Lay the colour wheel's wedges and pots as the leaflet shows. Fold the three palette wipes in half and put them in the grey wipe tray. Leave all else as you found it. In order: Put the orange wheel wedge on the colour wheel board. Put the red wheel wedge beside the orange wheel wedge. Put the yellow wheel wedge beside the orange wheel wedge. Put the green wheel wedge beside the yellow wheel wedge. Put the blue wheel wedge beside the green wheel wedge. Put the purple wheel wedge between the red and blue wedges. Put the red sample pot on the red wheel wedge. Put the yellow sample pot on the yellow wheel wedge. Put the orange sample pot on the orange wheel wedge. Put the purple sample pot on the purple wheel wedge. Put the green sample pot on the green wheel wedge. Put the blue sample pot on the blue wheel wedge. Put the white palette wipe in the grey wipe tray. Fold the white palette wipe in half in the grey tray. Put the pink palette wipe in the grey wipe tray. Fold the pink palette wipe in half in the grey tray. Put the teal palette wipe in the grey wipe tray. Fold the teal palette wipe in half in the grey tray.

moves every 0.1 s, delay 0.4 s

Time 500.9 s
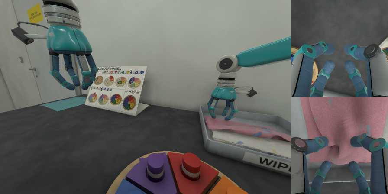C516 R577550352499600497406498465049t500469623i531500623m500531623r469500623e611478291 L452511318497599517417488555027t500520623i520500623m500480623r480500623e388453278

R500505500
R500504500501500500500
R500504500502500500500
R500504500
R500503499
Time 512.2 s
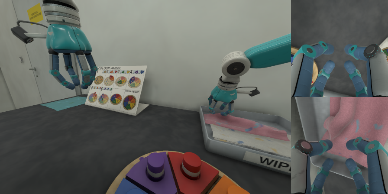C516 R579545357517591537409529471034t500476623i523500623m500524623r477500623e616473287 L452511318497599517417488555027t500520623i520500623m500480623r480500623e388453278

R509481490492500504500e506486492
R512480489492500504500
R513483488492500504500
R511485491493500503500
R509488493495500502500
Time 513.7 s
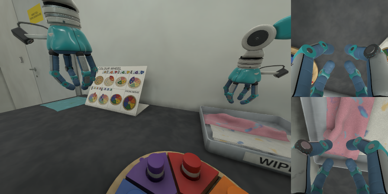C516 R588530347509598519407515467034t500476623i523500623m500524623r477500623e624464278 L452511318497599517417488555027t500520623i520500623m500480623r480500623e388453278

R511498494498500501500t500479500i521500500m500521500r479500500
R514497492498500502500t500475500i526500500m500526500r474500500
R519496491497500502500
R522496489497499501500m500512499
R524496488496500502500
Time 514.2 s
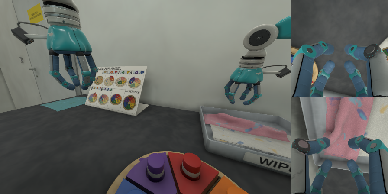C516 R589530346509598518407515467048t500469624i530500624m500530624r470500623e624464278 L452511318497599517417488555027t500520623i520500623m500480623r480500623e388453278

R526496487496500502500
R526496487496500502500
R525496488496500502500
R525496488496500502500
R525496488496500501500
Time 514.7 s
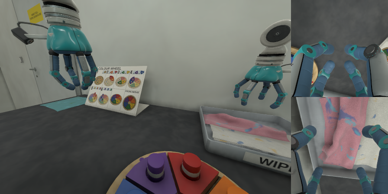C516 R600529341505599512406509466092t500447624i552500624m500553623r448500623e629463271 L452511318497599517417488555027t500520623i520500623m500480623r480500623e388453278

R525496487496500501500
R523496488497500502500
R520497490497500502500
R517497492497500501500
R512497494
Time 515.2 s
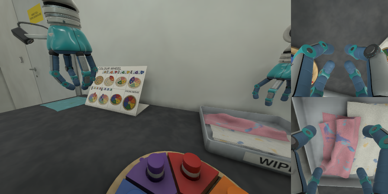C516 R614527335502600505406504465093t500447624i553500623m500553623r447500623e633462264 L452511318497599517417488555027t500520623i520500623m500480623r480500623e388453278

R508498495499500500500
R504498497
hold
hold
hold
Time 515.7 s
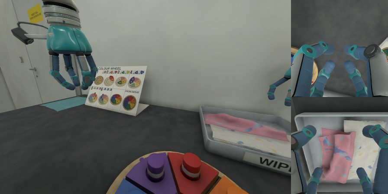C516 R623526331500600500406500465093t500447624i553500623m500553623r447500623e636462260 L452511318497599517417488555027t500520623i520500623m500480623r480500623e388453278

hold
R499500501t500505500i497500500m500496500r504500500
R499502502500500501500t500513500i489500500m500488500r511500500
R498504504500500502500i489500500m500488500r511500500
R497506506499500503500i489500500m500488500r511500500
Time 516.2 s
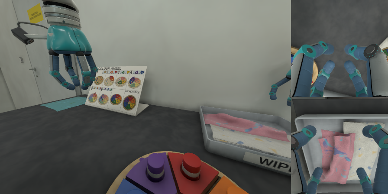C516 R624526331500600500406500465093t500447624i553500623m500553623r447500623e636462260 L452511318497599517417488555027t500520623i520500623m500480623r480500623e388453278

R496508509499500503500t500504500i488500500m500488500r512500500e495504511
R495510510499500503500t500511500i488500500m500488500r512500500e494504512
R495511511500500504500t500512500i488500500m500488500r512500500e494506513
R495511511499500504500t500513500i487500500m500488500r513500500
R494511512499500504500t500503499i495500499m500496499r505500499
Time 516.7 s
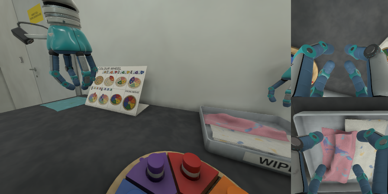C516 R622529333497600499406496465068t500459624i541500623m500541623r459500623e635463262 L452511318497599517417488555027t500520623i520500623m500480623r480500623e388453278

R494511512499500503500t500507498i489500497m500490497r511500497
R494511512499499504500t500502499i498500499m500499499r502500499
R495511512500499504500t500507499i493500498m500493499r507500498
R495512511500500504500t500501501i501500501m500500502r499500501
R495512510499500503500t500501500i497500500m500498500r503500500
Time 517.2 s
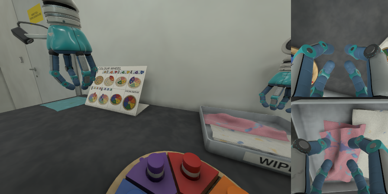C516 R619535339490599497407489465040t500472623i526500623m500526623r474500623e631467269 L452511318497599517417488555027t500520623i520500623m500480623r480500623e388453278

R496513508499500503500t500506498i491500497m500492497r509500497
R498513505t500500501i501500501m500501501r499500501
R499512502t500499501
R499512501m500505502
R500512500
